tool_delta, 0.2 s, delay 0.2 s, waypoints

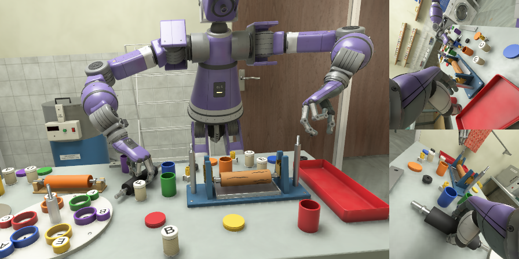R -189 367 747, 0 100 0, 89 0 -45, 33, tips 14 22 124, 24 70 125, 7 70 126, -10 43 56. L 348 223 703, 4 90 -44, 100 -2 6, 31, tips 15 -24 124, 24 -69 126, 7 -69 125, -10 -40 66. Base. Camera 1190, -1 28 96, 100 5 0

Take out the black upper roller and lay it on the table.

R500500499500500501501t500499500i500501500m500500500r500499500 L500500500500500499501t500499499r500500500 B500500500
